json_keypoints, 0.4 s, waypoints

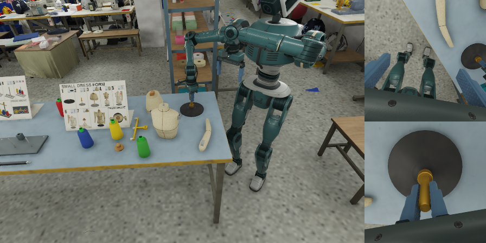R 337 -340 90, 0 0 -100, -45 -89 0, 15. L 416 -12 402, 0 0 -100, 0 -100 0, 110. Base. Camera 1244 503 906, -53 -56 -63, -69 72 -5
{"right": {"points": [337.5, -340.0, 210.2, 345.0, -323.9, 90.3, 329.1, -355.4, 90.2]}, "left": {"points": [415.9, -12.3, 522.1, 416.0, -77.3, 402.1, 416.0, 52.7, 402.1]}, "base": [0.0, 0.0, 0.000]}

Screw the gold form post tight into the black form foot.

{"right": {"points": [339.2, -340.9, 210.2, 349.0, -337.6, 90.2, 329.3, -343.0, 90.2]}, "left": {"points": [416.4, -12.5, 522.0, 416.4, -77.5, 402.0, 416.3, 52.5, 402.0]}, "base": [0.2, 0.1, 0.000]}
